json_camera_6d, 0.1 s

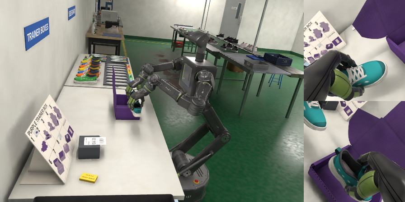R -133 -35 1833, -15 92 37, -83 9 -56, 45, tips 17 19 124, 20 82 125, 5 77 126, -12 75 121, -28 76 109. L -103 41 1609, -13 91 38, 97 3 25, 44, tips 15 -15 125, 22 -75 126, 4 -74 125, -12 -74 122, -27 -73 109. Base. Camera 839, 12 -91 -39
{"right": {"position": [-0.133, -0.035, 1.833], "rotation": [0.545, 0.387, -0.744, -0.825, 0.093, -0.557], "gripper": 0.045, "thumb": [0.017, 0.019, 0.124], "index": [0.020, 0.082, 0.125], "middle": [0.005, 0.077, 0.126], "ring": [-0.012, 0.075, 0.121], "little": [-0.028, 0.076, 0.109]}, "left": {"position": [-0.103, 0.041, 1.609], "rotation": [-0.219, -0.405, 0.888, 0.967, 0.030, 0.253], "gripper": 0.044, "thumb": [0.015, -0.015, 0.125], "index": [0.022, -0.075, 0.126], "middle": [0.004, -0.074, 0.125], "ring": [-0.012, -0.074, 0.122], "little": [-0.027, -0.073, 0.109]}, "base": [0.000, 0.000, 0.000]}

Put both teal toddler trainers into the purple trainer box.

{"right": {"position": [-0.143, -0.026, 1.841], "rotation": [0.424, 0.401, -0.812, -0.893, 0.039, -0.447], "gripper": 0.030, "thumb": [0.017, 0.040, 0.120], "index": [0.020, 0.076, 0.125], "middle": [0.005, 0.063, 0.122], "ring": [-0.012, 0.074, 0.121], "little": [-0.028, 0.076, 0.109]}, "left": {"position": [-0.091, 0.036, 1.621], "rotation": [-0.065, -0.398, 0.915, 0.991, 0.084, 0.107], "gripper": 0.029, "thumb": [0.015, -0.038, 0.120], "index": [0.021, -0.062, 0.122], "middle": [0.004, -0.068, 0.124], "ring": [-0.013, -0.071, 0.121], "little": [-0.027, -0.072, 0.109]}, "base": [0.000, 0.000, 0.000]}
